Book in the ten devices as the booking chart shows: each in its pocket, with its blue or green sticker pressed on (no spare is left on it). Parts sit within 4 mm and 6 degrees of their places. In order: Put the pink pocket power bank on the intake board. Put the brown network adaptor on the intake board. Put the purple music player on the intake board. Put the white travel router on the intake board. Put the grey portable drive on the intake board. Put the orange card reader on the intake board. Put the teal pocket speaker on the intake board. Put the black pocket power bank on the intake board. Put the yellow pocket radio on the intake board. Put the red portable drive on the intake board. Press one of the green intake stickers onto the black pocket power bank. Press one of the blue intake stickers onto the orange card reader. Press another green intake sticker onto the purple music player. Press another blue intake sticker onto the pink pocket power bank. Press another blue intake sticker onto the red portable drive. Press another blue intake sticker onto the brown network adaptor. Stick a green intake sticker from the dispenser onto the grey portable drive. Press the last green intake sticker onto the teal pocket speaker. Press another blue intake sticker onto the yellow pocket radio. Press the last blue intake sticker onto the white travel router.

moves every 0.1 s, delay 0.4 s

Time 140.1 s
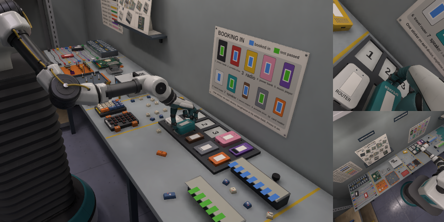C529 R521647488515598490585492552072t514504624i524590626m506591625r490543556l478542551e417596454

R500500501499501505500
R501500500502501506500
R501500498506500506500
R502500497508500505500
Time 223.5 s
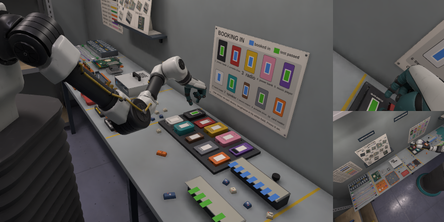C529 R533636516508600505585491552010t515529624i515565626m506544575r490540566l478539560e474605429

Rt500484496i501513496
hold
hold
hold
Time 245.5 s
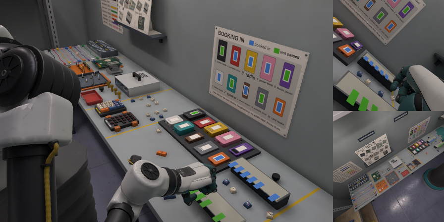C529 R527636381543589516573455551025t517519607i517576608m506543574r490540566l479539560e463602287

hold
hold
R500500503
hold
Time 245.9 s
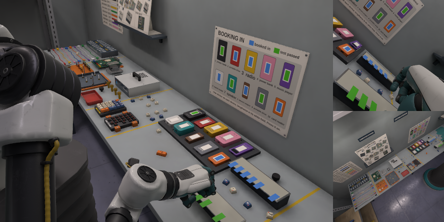C529 R527636380544589516573455551023t517521606i517573607m506543574r490540566l479539559e464599284

hold
hold
R501509502
R503518503
R504523504
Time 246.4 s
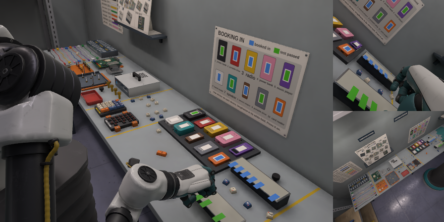C529 R527636381544589516573455551023t517521606i517574607m506543574r490541566l479539560e463600285

R503521504
R503518503
R503515503
R507510505
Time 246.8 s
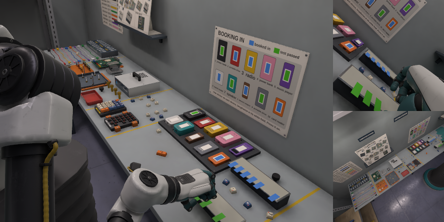C529 R528641381544589516573455551023t517521606i517574607m506543574r490541566l479539560e462601286

R509505507
R507500506
R503497504
R500493502
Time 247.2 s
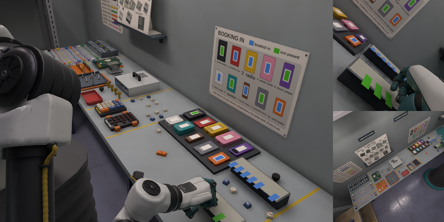C529 R530648382544589516573455551023t517521606i517574607m506543574r490541566l479539560e460604289

R499489501
R500485501
R501480503
R505471505
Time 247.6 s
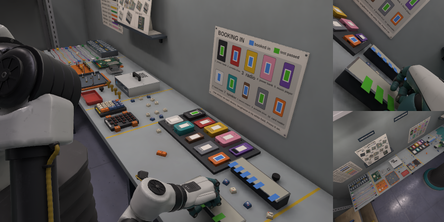C529 R532649384544589516573455551023t517521606i517574607m506543574r490541566l479539560e462605291

R508462506
R508459506
R505462505
R502476504
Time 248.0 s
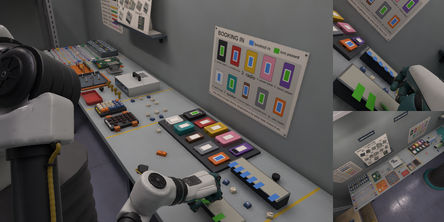C529 R533643384544589516573455551023t517521606i517574607m506543574r490541566l479539560e465604289

hold
R499498502
hold
hold
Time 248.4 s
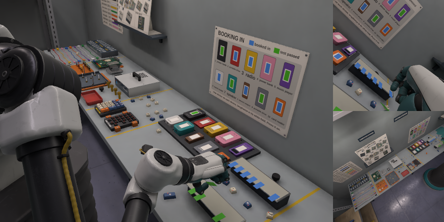C529 R535628385543589516573455551023t517521606i517574607m506543574r490541566l479539560e479597287

hold
Rt500499501i500501502
Rt501495508i499507510
Rt501486516i498519516
Rt498475516i499531512
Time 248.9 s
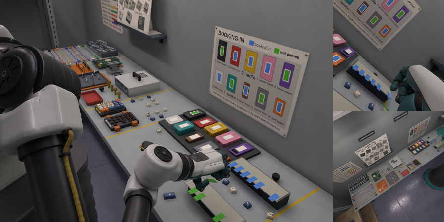C529 R535627386544589516573455551023t517521606i517574607m506543574r490541566l479539560e481596287

Rt497474509i500523505
Rt499483502i501507501
Rt500493499i501501500
Rt500497499
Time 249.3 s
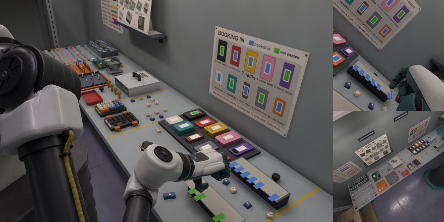C529 R535627386544589516573455551040t518511619i515589622m506543574r490541566l479539560e481596287

hold
hold
hold
hold
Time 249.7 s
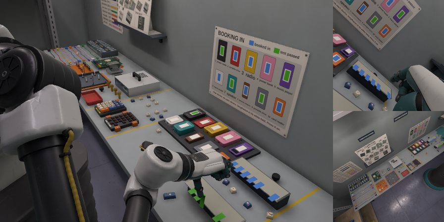C529 R535627386544589516573455551069t516490624i515605624m506543574r490541566l479539560e481596287

R509500514502501499500t500516502i500488502
R519501527504502498500
R528501540505502498500t500514501i500487501
R532501545506502498500t500509499i500489499
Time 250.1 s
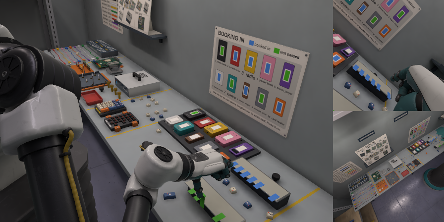C529 R535627386544589516573455551072t515488623i516606624m506543574r490541566l479539560e481596287

R535501548507502498500t499509499i499489499
R535502547507502498500t499511500i499488500
R534502547507502497500t500512500i500487500
R534502547507502497500t500510500i500488500
